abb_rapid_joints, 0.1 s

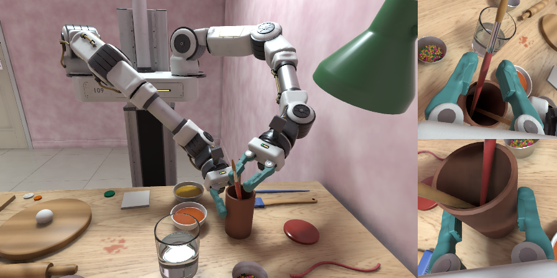R joints -29 98 44 55 21 -46 124, 519 276 57, 82 37 -44, 42 -91 0, 60. L joints 65 84 52 79 13 42 -107, 559 275 148, 50 -74 -46, -79 -61 11, 21. Torso joints 714. Camera 956 170 380, -93 9 -35, 9 100 1
T_ROB_R: MoveAbsJ [-29.1,98.2,43.8,54.7,21.1,-46.5,124.1], vmax, fine, tool0;
T_ROB_R: g_MoveTo 59.8;
T_ROB_L: MoveAbsJ [65.2,83.8,52.0,79.3,12.9,42.1,-106.9], vmax, fine, tool0;
T_ROB_L: g_MoveTo 21.2;
Set_torso [714.4];

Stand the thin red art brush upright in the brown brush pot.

T_ROB_R: MoveAbsJ [-29.2,98.2,43.8,54.5,21.2,-46.5,124.0], vmax, fine, tool0;
T_ROB_R: g_MoveTo 50.3;
T_ROB_L: g_MoveTo 21.4;
